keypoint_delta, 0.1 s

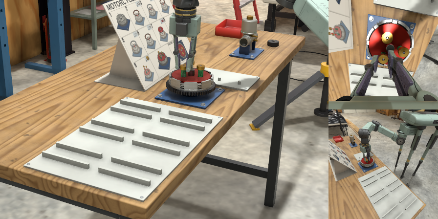R 70 522 1554, 0 100 1, 96 0 -29, 24. Base. Camera 626, 1 40 92, 100 -2 0

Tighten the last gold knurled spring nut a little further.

R499499501526500498474500498 B500500500
